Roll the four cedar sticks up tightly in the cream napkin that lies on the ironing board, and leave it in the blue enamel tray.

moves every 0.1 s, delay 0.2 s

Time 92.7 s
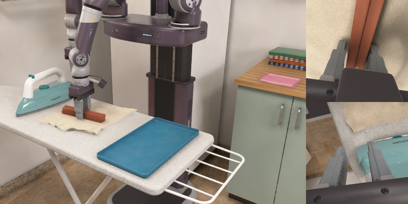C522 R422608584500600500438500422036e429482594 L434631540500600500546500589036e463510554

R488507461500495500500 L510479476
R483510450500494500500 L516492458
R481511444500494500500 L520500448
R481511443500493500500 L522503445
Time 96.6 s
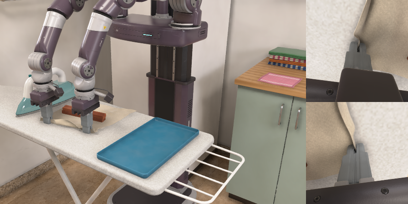C522 R402634527500600500455500411002e423526571 L444635508500600500545500589001e473519534

R497497492 L496497490
R497498493 L496498490
R498499495 L497499494
hold
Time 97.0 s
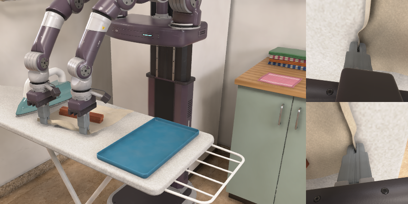C522 R400632523500600500455500411002e423529570 L441634504500600500545500589001e474521533

hold
hold
hold
R501497502 L501497501
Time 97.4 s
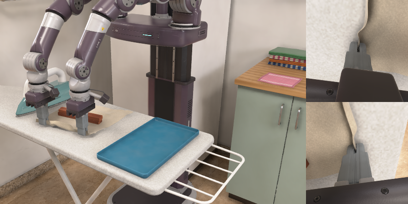C522 R400633523500600500455500411002e423529570 L441634504500600500545500589001e474521533

R502489504 L503489504
R504481508 L505480508
R506476512 L506475512
R507475515 L508474515
